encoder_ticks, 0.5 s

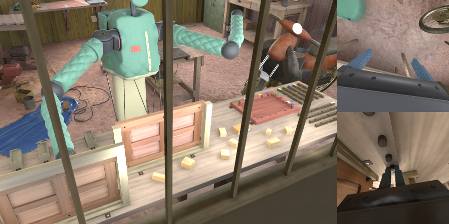R joints 70 54 -74 52 112 -82 -92, 909 -617 47, 4 50 -87, -100 8 0, 12. L joints 87 15 79 124 86 101 41, 247 766 284, 0 0 -100, 0 100 0, 110. Torso joints 666. Base. Camera 1906 -812 1038, -73 43 -54, 51 86 0
2847,2663,1201,2644,3317,1114,999,12,3038,2221,2952,3458,3029,3202,2512,110,666,0,0,2048

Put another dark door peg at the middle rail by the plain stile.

2873,2676,1185,2664,3326,1105,1016,0,3038,2221,2951,3458,3029,3202,2512,110,665,0,0,2048
